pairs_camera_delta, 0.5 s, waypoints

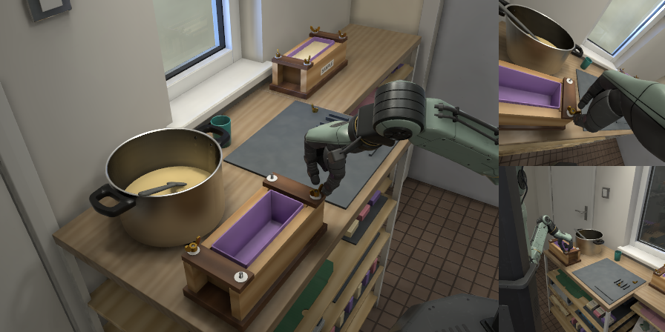R 141 31 890, -1 77 64, -48 -56 67, 5, tips 19 39 148, 21 74 151, 8 52 89, -13 49 79. Base. Camera 703, -4 -80 -60

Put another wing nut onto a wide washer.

position x=+10 y=-56 z=+4 rotation rx=+0.1 ry=+6.4 rz=+3.9 grip=-1 thumb thumb_x=+0 thumb_y=+0 thumb_z=+0 index index_x=+0 index_y=-1 index_z=-1 middle middle_x=+0 middle_y=+0 middle_z=+1 ring ring_x=+0 ring_y=+0 ring_z=+0 | base forward=+0 left=+0 turn_left=+0.0
